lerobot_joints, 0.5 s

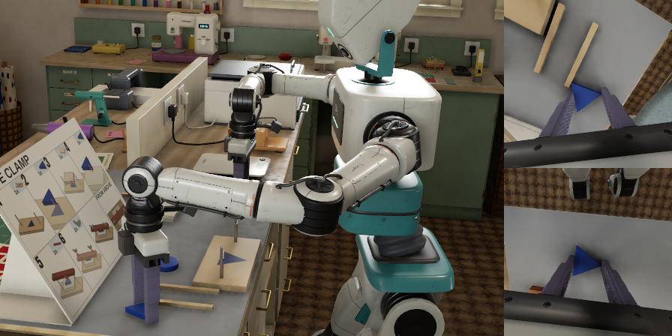R joints 87 33 -86 118 -91 93 -84, 369 -97 47, 0 0 -100, 19 98 0, 53. L joints 80 57 -71 66 -100 97 -144, 533 467 47, 0 0 -100, -46 89 0, 53. Torso joints 356. Base. Camera 352 1589 732, -1 -94 -34, -100 -1 3
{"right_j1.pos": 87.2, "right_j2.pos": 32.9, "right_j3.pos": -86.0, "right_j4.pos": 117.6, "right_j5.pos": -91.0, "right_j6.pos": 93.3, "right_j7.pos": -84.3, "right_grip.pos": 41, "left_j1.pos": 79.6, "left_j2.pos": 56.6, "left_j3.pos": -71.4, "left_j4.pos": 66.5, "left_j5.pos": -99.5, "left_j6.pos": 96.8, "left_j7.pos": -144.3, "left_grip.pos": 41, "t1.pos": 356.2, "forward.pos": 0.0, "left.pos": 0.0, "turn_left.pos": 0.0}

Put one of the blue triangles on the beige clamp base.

{"right_j1.pos": 91.5, "right_j2.pos": 29.3, "right_j3.pos": -82.5, "right_j4.pos": 113.6, "right_j5.pos": -85.4, "right_j6.pos": 97.1, "right_j7.pos": -80.2, "right_grip.pos": 37, "left_j1.pos": 84.8, "left_j2.pos": 54.5, "left_j3.pos": -70.3, "left_j4.pos": 66.2, "left_j5.pos": -99.5, "left_j6.pos": 103.1, "left_j7.pos": -139.2, "left_grip.pos": 37, "t1.pos": 356.0, "forward.pos": -0.1, "left.pos": 0.0, "turn_left.pos": 0.0}
